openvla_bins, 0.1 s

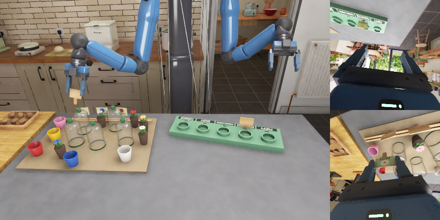R -410 -83 1017, -18 95 26, 98 20 -3, 55. L 526 -188 984, -15 95 -29, 97 9 -23, 94. Base. Camera 1487, -4 -87 -50

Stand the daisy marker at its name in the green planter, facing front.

147 125 124 124 128 129 137 128 128 128 128 128 128 255 128 128 128
